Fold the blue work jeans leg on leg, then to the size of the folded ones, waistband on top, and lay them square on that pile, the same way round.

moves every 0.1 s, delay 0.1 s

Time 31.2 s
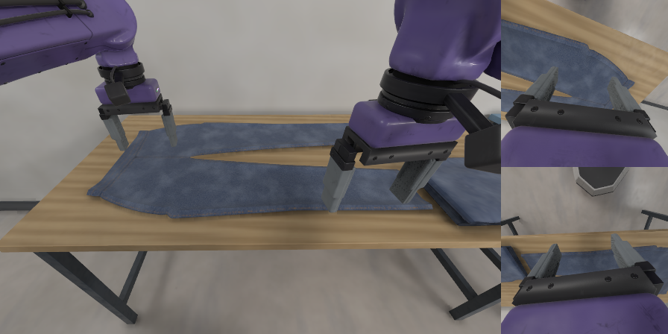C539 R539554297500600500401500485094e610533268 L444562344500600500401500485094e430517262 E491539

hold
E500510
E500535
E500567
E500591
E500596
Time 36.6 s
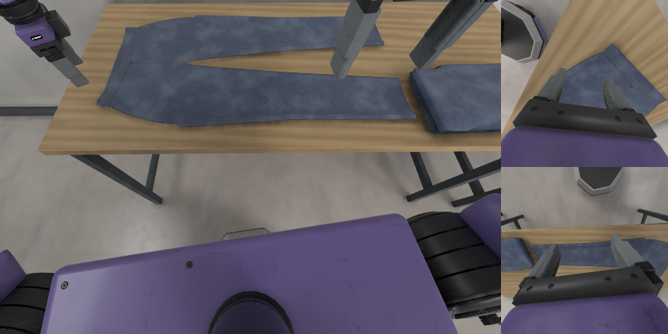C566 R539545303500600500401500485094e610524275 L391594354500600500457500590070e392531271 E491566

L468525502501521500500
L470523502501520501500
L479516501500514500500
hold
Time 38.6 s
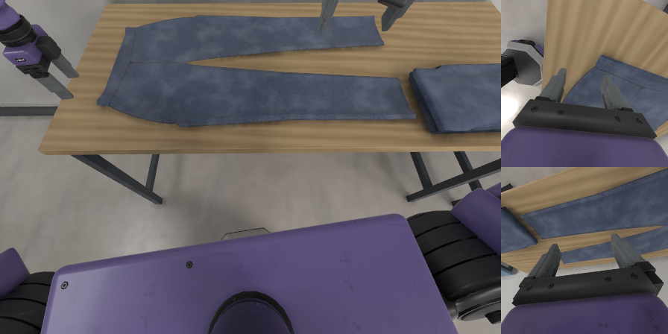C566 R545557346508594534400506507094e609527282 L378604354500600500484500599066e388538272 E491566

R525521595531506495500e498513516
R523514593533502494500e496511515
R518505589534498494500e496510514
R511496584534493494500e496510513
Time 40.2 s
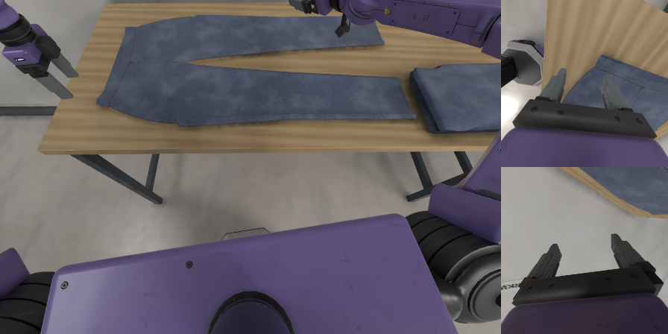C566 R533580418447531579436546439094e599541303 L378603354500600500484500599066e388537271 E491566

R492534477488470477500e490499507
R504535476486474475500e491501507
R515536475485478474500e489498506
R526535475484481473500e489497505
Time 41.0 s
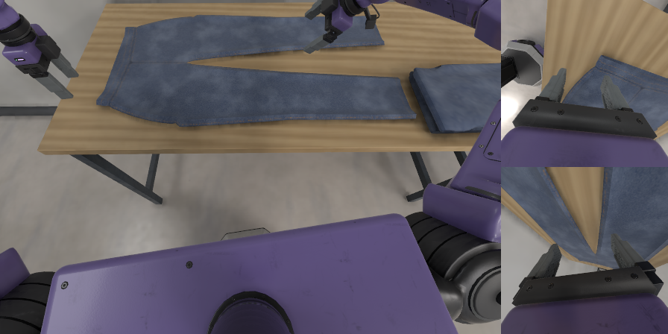C566 R544601403452581533499537407094e593540306 L378603354500600500484500599066e388537272 E491566

R552514481485495472500e490498505
R551508483487497474500e491498505
R548503485488499476500e492499504
R545499487489500478500e492500503
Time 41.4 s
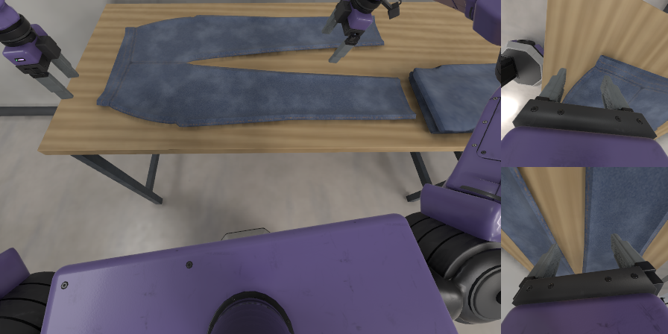C566 R561606397479597515513518403094e591540307 L378604354500600500484500599066e388537272 E491566

R539497489491500481500e493500503
R534496491492500483500e494501502
R527495492494501486500
R521495494495501489500
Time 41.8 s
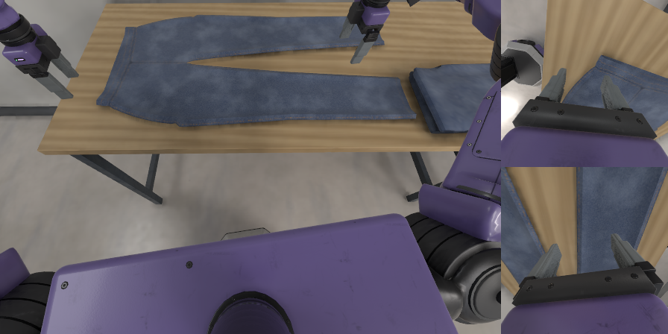C566 R575605393501600505516505401094e589540308 L378603354500600500484500599066e388538272 E491566

R514496496497501493500
R508497498498500496500
hold
R501499499500500499500
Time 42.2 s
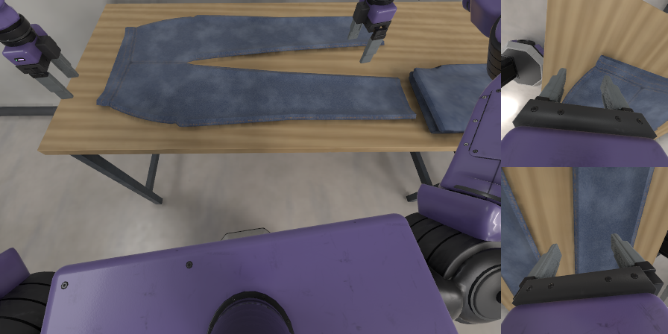C566 R579604392509600501515500401094e587539309 L378603354500600500484500599066e388537272 E491566

hold
hold
R500500500
B501500497
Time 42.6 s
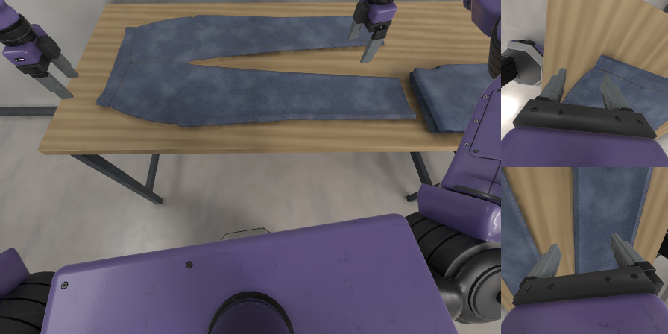C566 R580603392510599501515500401094e587539309 L378603354500600500484500599066e388537272 E491566

B506500486
B514500470
R502501501 L502500502 B522499452
R503503502 L503501504 B528498439
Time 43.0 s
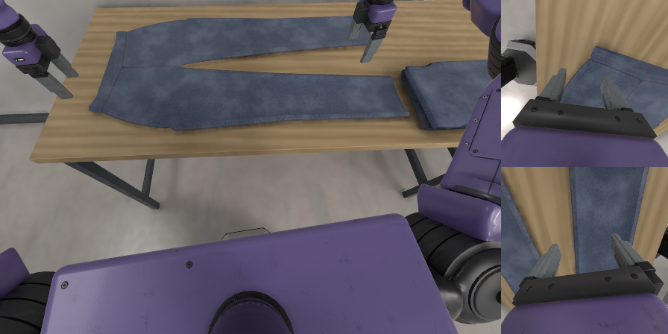C566 R580603392510599502515500401094e586539310 L378603355500600500484500599066e387538270 E491566

L504501504500501501500 B532498430
R503501500 B535498428
B534498427
B532498430
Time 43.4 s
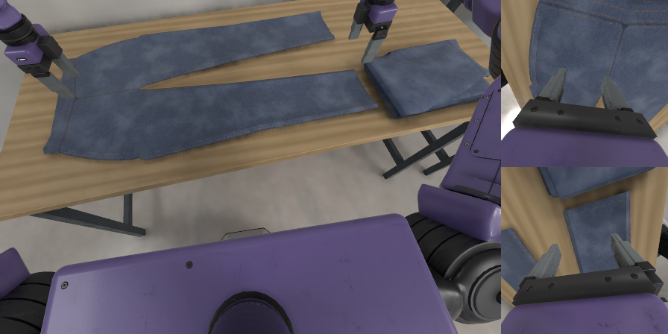C566 R580604392510599501515500401094e585539309 L379604355500600500485500599066e387537267 E491566

B527498440
B522499455
R499499499 L499499498 B514499471
R497498498 L497499497 B507500488
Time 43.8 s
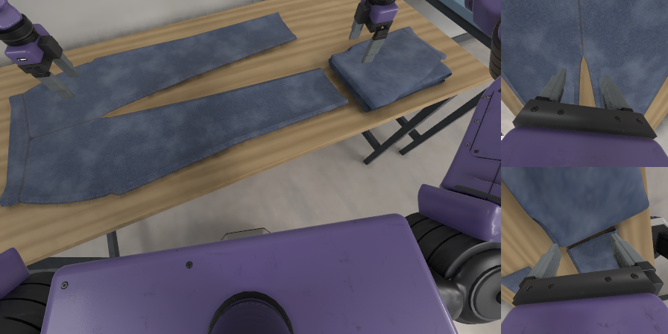C566 R580604392510600501515500401094e587539308 L379604354499600500485500599066e387537271 E491566

R496498499 L496499496 B508500501
B518500512
B532500518
B544501525
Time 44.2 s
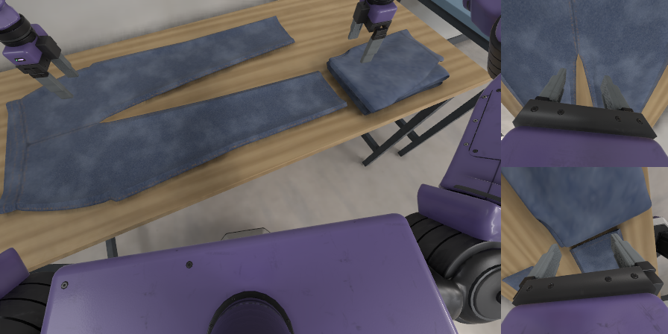C566 R579603393510600502515501401094e587539311 L378603355499600501485499599066e387537273 E491566

R498504505 L499504504499499499500 B554501531
R498501502 B561502535
B566502536
L499500499500500500500 B569502539
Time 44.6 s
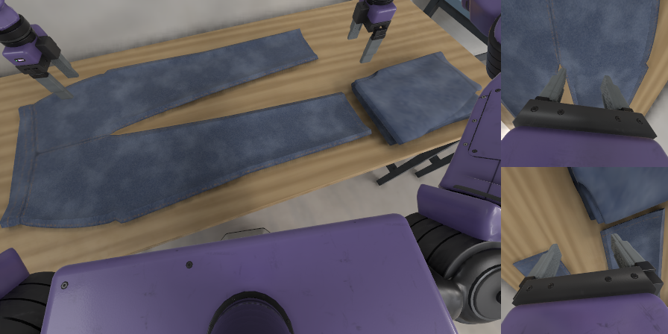C566 R579604392510600501515500401094e588539305 L378603354500600500484500599066e388537270 E491566

B569502538
B567502537
B561502534
B553502529
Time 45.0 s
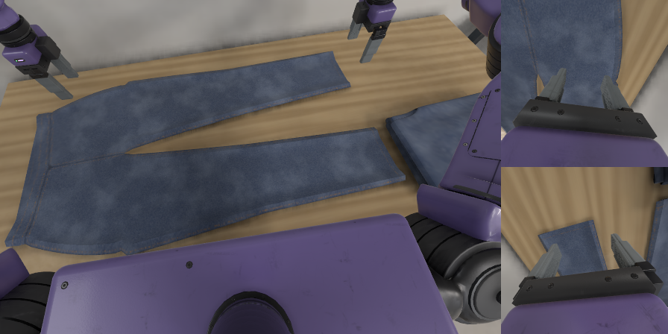C566 R579604392510600501515500401094e588539304 L378604354500600500484500599066e388537269 E491566

B543501523
L501498498 B531501516
R502498497 L502498499 B518500509
R502498497
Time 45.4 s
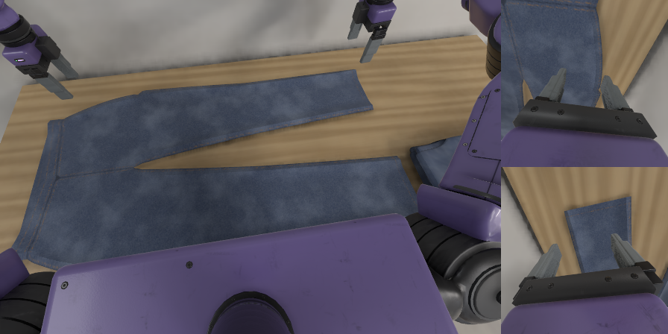C566 R579604392510599501515499401094e588539307 L378604354500600500484500599066e388537270 E491566

hold
hold
hold
hold
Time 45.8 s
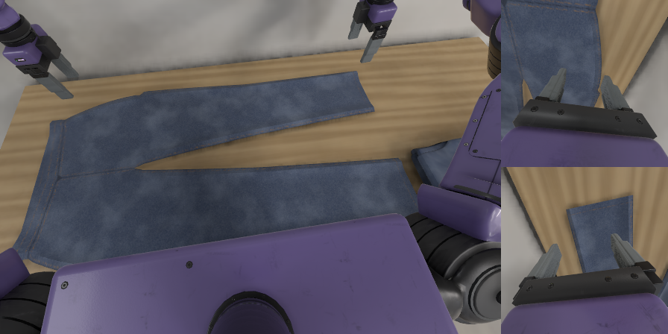C566 R579603392510599502515500401094e587539309 L378603354500600500484500599066e387537272 E491566

hold
hold
hold
R500504500500500500462 L499504500500499500490
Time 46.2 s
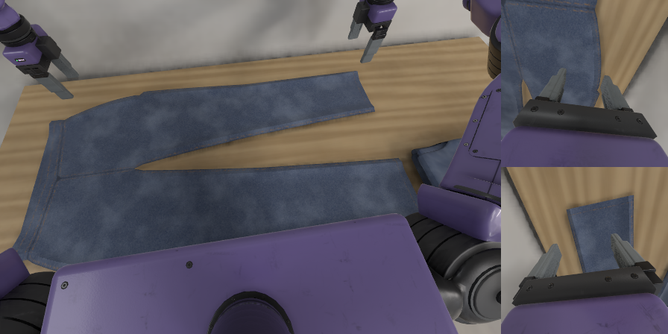C566 R579603392510599501515500401094e587539309 L378604354500600500484500599066e388537272 E491566

R500510502500500501500 L498509502500497500500
R501518504500500502500 L497518503500495500500
R501525506500500503500 L496525505500492500500
R502532507500500503500 L494533506500490500500
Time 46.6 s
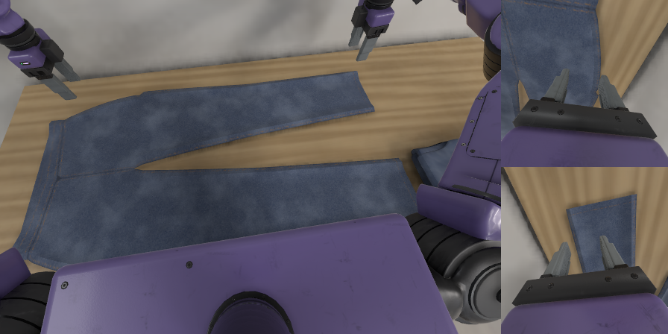C566 R580608393508600501515500401056e587542310 L377608355500600500480500598056e388539273 E491566

R501537508499500504500 L493537507500489500500
R501540508499500504500 L493540507500489500500
R501540508500500504500 L493539507500488500500
R502537507500500503500 L493537507501489500500
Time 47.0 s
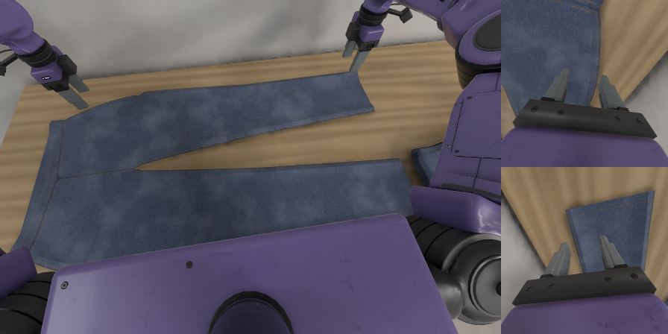C566 R580621396504600500515499401056e586550314 L375622357500600499467501594056e389545278 E491566

R502533506500500503500 L494532506501490500500
R501525505500500503500 L495525505501492500500
R500518504 L497518503
R500510502 L498510502500497501500
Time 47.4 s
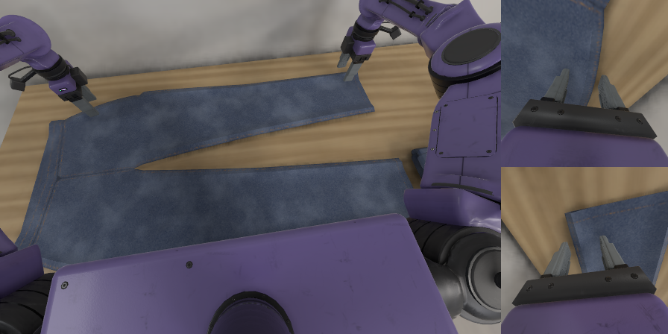C566 R580631398500600500515500401056e584557316 L373631359500600500457500590056e390550281 E491566

hold
hold
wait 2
R501501500 L500501500
R501502500 L500503500
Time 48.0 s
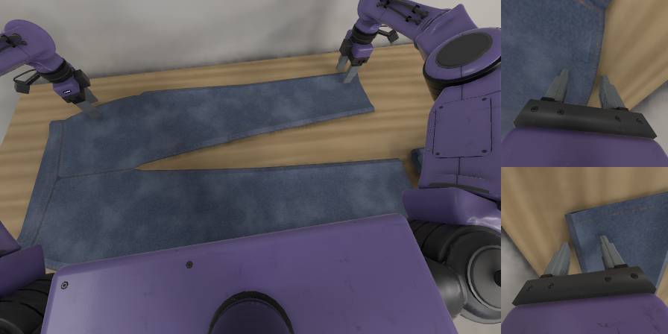C566 R580632398500600500515500401056e583557316 L373632360500600500456500590056e391551282 E491566

R500505500 L500505500
R500506500 L500506500
R500508500 L500507500
R500508500 L500508499
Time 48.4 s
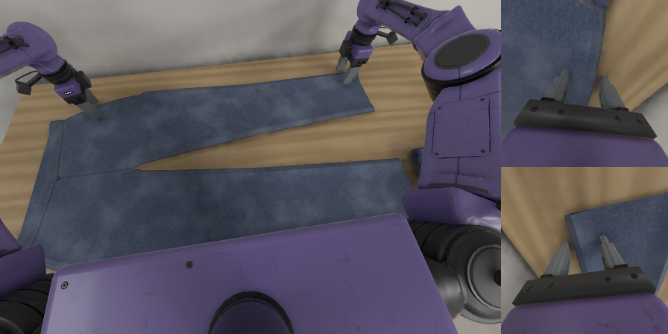C566 R580634398500600500515500401056e583558316 L373634360500600500456500590056e391552282 E491566

R500507500 L500507499
R500505500 L500506499
L500504500
hold
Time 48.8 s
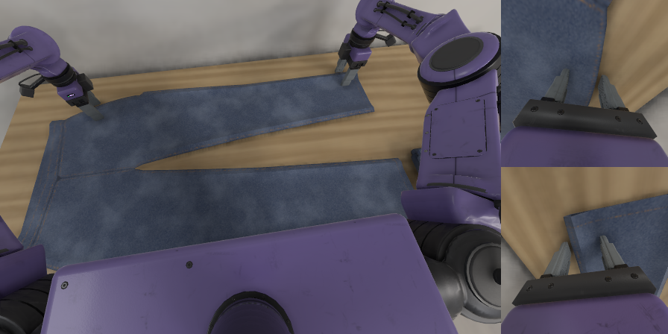C566 R581636398500600500515500401056e583560317 L373635360500600500456500590056e391553283 E491566

hold
R500504499500500500494 L501504499500500500494
R500504498500500500487 L501504498500500500487
R500503498 L501503498
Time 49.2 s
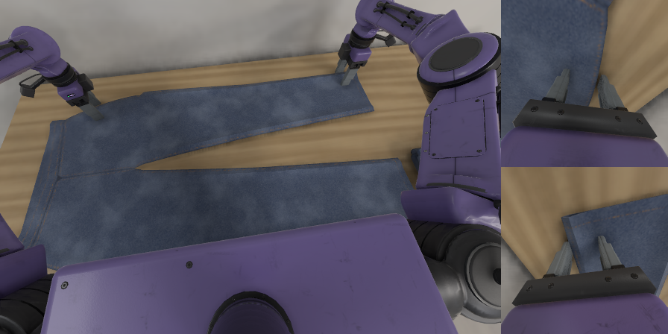C566 R581636398500600500515500401043e583560317 L373636360500600500456500590044e391553283 E491566

R500504499500500500490 L500504499500500500490
R500503498500500500490 L501503498500500500490
R501503498500500500494 L500503498500500500493
R501503497 L501503497
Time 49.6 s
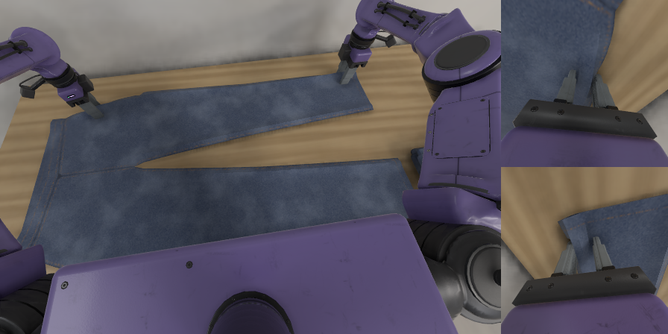C566 R581635397500600500515500401027e584558317 L374635359500600500456500590027e390552282 E491566

R501503497500500500492 L500503498500500500493
R501503497 L501503497
R501503498500500500494 L500503498500500501493
R501503497 L501503498
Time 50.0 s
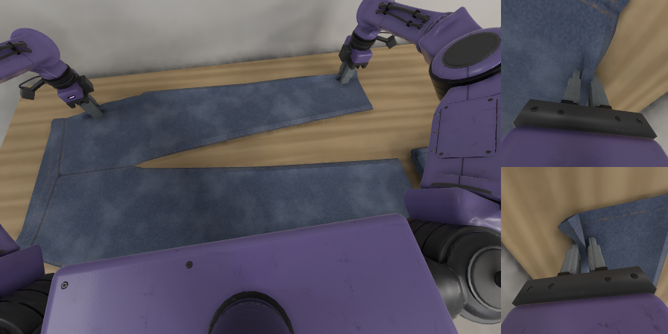C566 R581635396500600500515500401014e586557316 L374635358500600500456500590013e389551281 E491566

R501503497500500500493 L500503498500500501495
R501503497500500500493 L501503497500500500500
R501503497 L500503498500500500495
R501503497 L500502497e495501495
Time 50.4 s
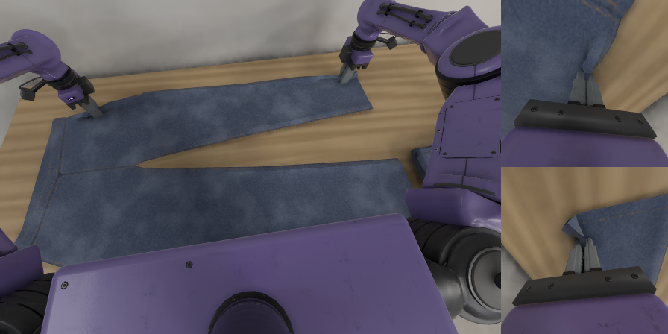C566 R581635395499600500515501401008e587556315 L375635357500600500456500590004e389550280 E491566

R501503497 L500502497e496501496
L500502498500500500500
R501503498 L500502499
hold
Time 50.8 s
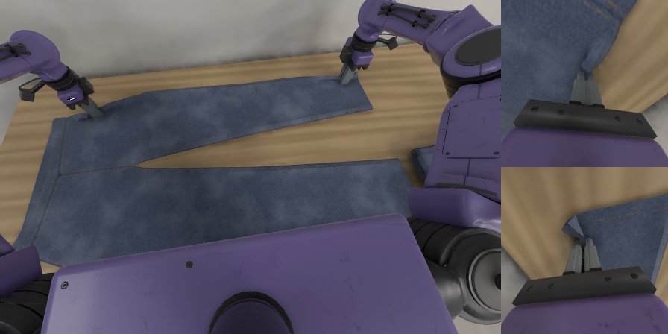C566 R581635394500600501515501401008e588555314 L375635356500600500456500590004e388550279 E491566

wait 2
R501496499 L500496498
R501490499 L500489497500501500500
R501482498 L501481495500502500500
R501476497 L501475493500503500500
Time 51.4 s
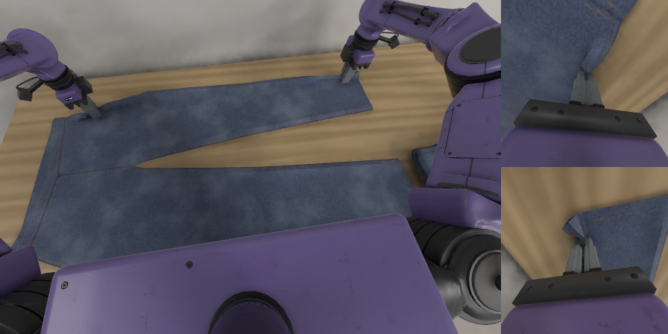C566 R581633393500600500515500401007e588553313 L375632355500600500457500590004e387548277 E491566

R502471495e508486492 L501471490500504500500
R502468493e510484490 L501468488499504500500
R503465490 L501466486499504500500
R503463486 L501464483499504500500
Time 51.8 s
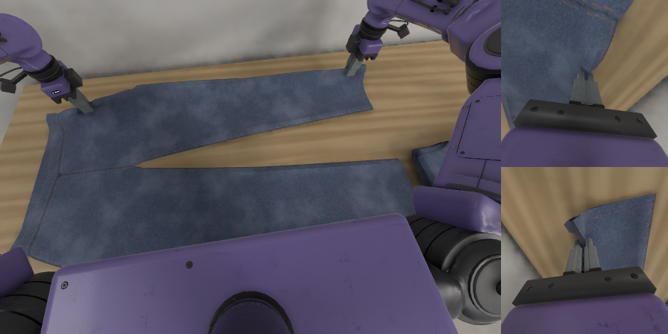C566 R581622391499600500515500401007e591547310 L376622352500600500461500592004e385542272 E491566

R504462481 L502463480500505501500
R504462478 L502463478500505501500
R505463474 L502464476499505501500
R505465472 L502465476499505500500e491488472
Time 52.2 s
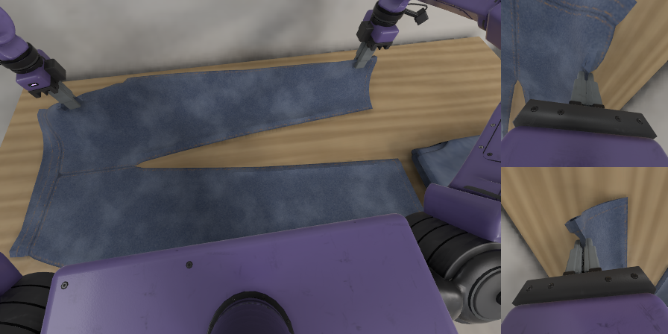C566 R582611386500600501515501401007e596541305 L377612346500600501466499594004e384537265 E491566

R505467469 L502467474499505500500
R506469468 L503469473499505500500
R506472467e523489470 L503473472499505500500
R506476467 L503476472499505500500
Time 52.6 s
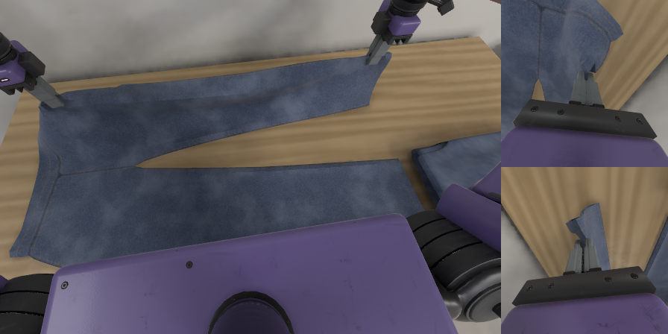C566 R584599374500600501515501401007e605533293 L378600336500600501471500596004e380532253 E491566

R506481469 L503481474499504501500
R505484471 L502484476500503501500
R504487475 L502487480500503501500
R504490480 L501490483
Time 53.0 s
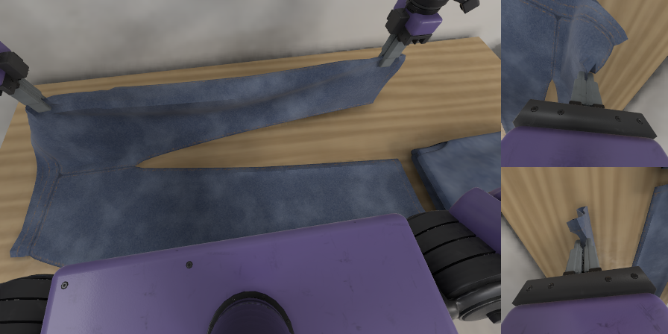C566 R586594365500600501515501401007e610532286 L379595329500600501475499597004e378531246 E491566

R503494487 L501494489499502500500
hold
hold
hold
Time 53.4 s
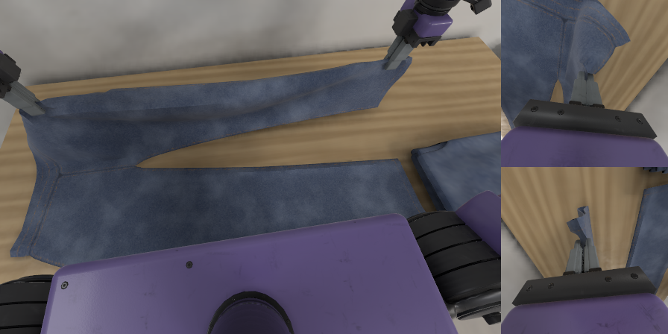C566 R586592361500600500515500401007e613532281 L380593325501600500477500597004e377531241 E491566

hold
hold
hold
hold
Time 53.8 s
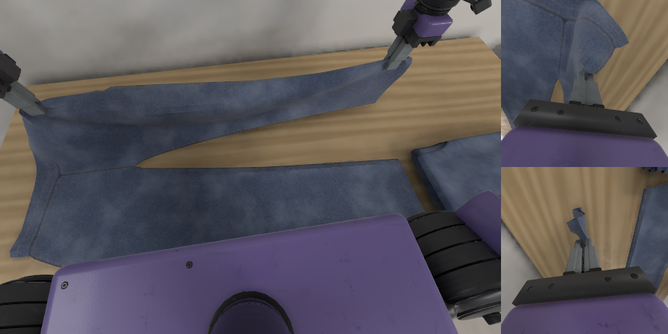C566 R586592361500600500515500401007e613532281 L380593325501600500477500597004e377531241 E491566

hold
hold
hold
hold
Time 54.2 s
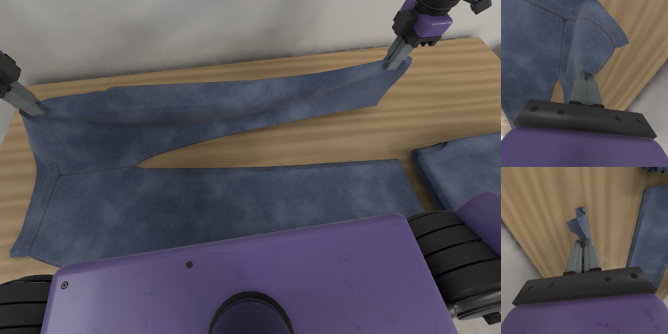C566 R586592361500600500515500401007e613532281 L380593325501600500477500597004e377531241 E491566

hold
hold
hold
hold
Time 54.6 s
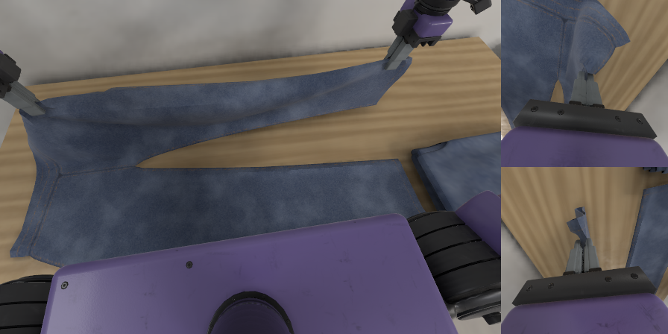C566 R586592361500600500515500401007e613532281 L380593325501600500477500597004e377531241 E491566

hold
hold
hold
hold
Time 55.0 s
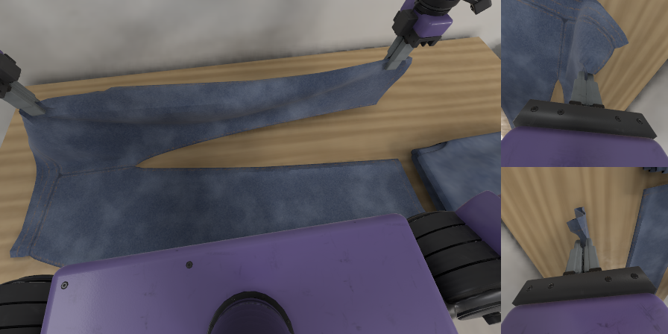C566 R586592361500600500515500401007e613532281 L380593325501600500477500597004e377531241 E491566

hold
hold
hold
hold
